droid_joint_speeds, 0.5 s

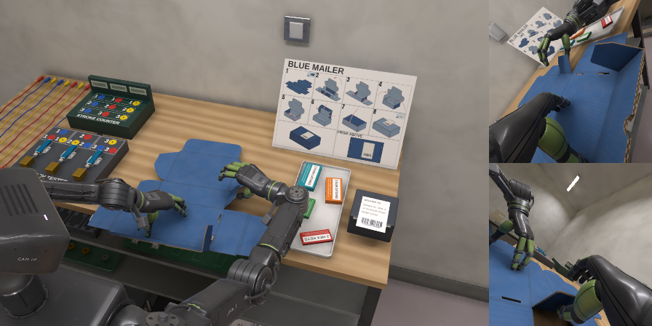R joints 56 13 -5 36 99 -83 -89, 640 -122 916, 21 74 -64, 16 62 77, 55, tips 15 11 124, 21 80 125, 4 81 125, -13 81 122, -27 83 109. L joints 77 33 -90 109 45 -61 51, 493 23 864, 9 1 -100, -82 56 -7, 96, tips 14 14 122, 21 -106 124, 4 -109 124, -13 -107 122, -28 -104 102. Torso joints 374. Base. Camera -247 -487 1868, 70 25 -67, 31 -95 -3

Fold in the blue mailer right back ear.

[-0.04, -0.10, -0.20, 0.33, -0.26, 0.21, 0.34, 0.48, 0.000, 0.005, 0.000, 0.000, 0.000, 0.000, 0.000, 0.000, 0.000, 0.000, 0.000, 0.000, 0.000, 0.000, 0.000, 0.02, -0.02, 0.01, -0.09, 0.18, 0.00, -0.09, 0.06, 0.005, -0.003, 0.000, 0.000, 0.000, 0.000, 0.001, 0.008, 0.002, 0.000, 0.000, 0.000, 0.000, 0.000, 0.000, 0.000, 0.000, 0.000, 0.000]
